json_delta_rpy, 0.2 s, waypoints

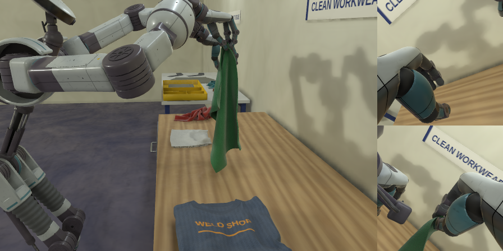R 815 -42 1350, 40 15 -91, 85 30 42, 0, tips 21 48 154, 31 64 155, 6 63 154. L 845 117 1241, 25 7 -97, -94 -23 -26, 43, tips 22 -26 153, 30 -89 155, 6 -89 154. Base. Camera 542 -1377 1417, 8 95 -29, 100 -8 0

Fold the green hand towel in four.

{"right": {"position": {"x": 0.4, "y": 0.0, "z": 0.6}, "thumb": {"thumb_x": 3.0, "thumb_y": 29.1, "thumb_z": -12.3}, "index": {"index_x": -2.5, "index_y": -21.2, "index_z": -9.4}, "middle": {"middle_x": 0.7, "middle_y": -7.0, "middle_z": -3.7}}, "left": {"position": {"x": -1.5, "y": 4.8, "z": 1.5}, "rotation": {"roll": 0.0, "pitch": 0.0, "yaw": -1.5}, "thumb": {"thumb_x": -0.2, "thumb_y": 0.1, "thumb_z": 0.0}, "index": {"index_x": 0.0, "index_y": -0.7, "index_z": 0.1}, "middle": {"middle_x": 0.3, "middle_y": -0.1, "middle_z": 0.0}}, "base": {"forward": 0.0, "left": 0.2, "turn_left": 0.0}}
